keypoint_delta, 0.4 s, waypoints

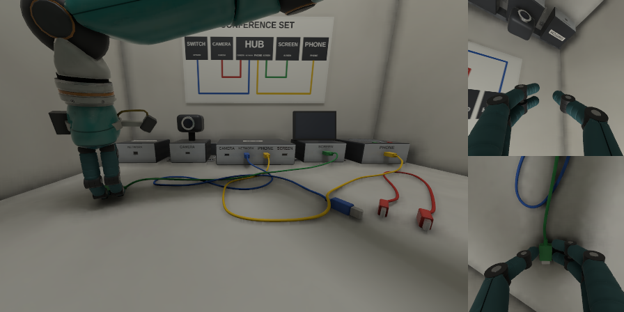R -227 112 274, -13 96 25, 46 28 -84, 20, tips 0 -20 146, 12 17 147, -12 17 146. L -195 -264 451, -40 62 67, -86 -1 -51, 20, tips 0 19 146, 12 -18 147, -12 -18 147. Base. Head -20 12. Camera 983, 0 21 98, 100 0 0

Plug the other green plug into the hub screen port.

R482500535530521439527499444t500501499i500500499 L500500500503501503496501498t500500500i500500500m500500500 B500500500 E505500
